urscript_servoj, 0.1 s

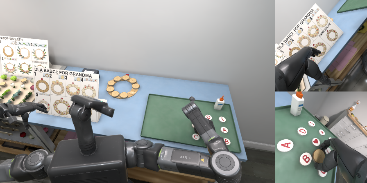R joints 71 127 -56 129 75 -94 112, 239 -586 21, 0 0 -100, -24 -97 0, 50, tips 15 13 125, 24 78 125, 7 79 125, -10 41 58, -21 41 53. L joints 105 96 -42 130 120 -84 6, 339 308 146, 3 -3 -100, -79 61 -4, 96, tips 15 12 123, 21 -106 124, 4 -106 125, -13 -107 122, -28 -104 102. Torso joints 107. Base. Camera -246 -168 880, 70 -7 -71, -11 -99 -1
servoj([1.2307, 2.2198, -0.9716, 2.2437, 1.3008, -1.6345, 1.9562]) # right
rq_move(122) # right
set_thumb([0.015, 0.013, 0.125]) # right
set_index([0.024, 0.078, 0.125]) # right
set_middle([0.007, 0.079, 0.125]) # right
set_ring([-0.010, 0.041, 0.058]) # right
set_little([-0.021, 0.041, 0.053]) # right
servoj([1.8357, 1.6742, -0.7291, 2.2665, 2.0895, -1.4739, 0.1092]) # left
rq_move(0) # left
set_thumb([0.015, 0.012, 0.123]) # left
set_index([0.021, -0.106, 0.124]) # left
set_middle([0.004, -0.106, 0.125]) # left
set_ring([-0.013, -0.107, 0.122]) # left
set_little([-0.028, -0.104, 0.102]) # left
set_torso([0.107])
set_base([0.000, 0.000, 0.0000])

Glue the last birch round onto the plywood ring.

servoj([1.2370, 2.2369, -0.9012, 2.2323, 1.3427, -1.6612, 1.8876]) # right
rq_move(161) # right
set_thumb([0.015, 0.025, 0.123]) # right
set_index([0.023, 0.072, 0.125]) # right
set_middle([0.007, 0.072, 0.124]) # right
set_ring([-0.010, 0.042, 0.056]) # right
set_little([-0.021, 0.041, 0.052]) # right
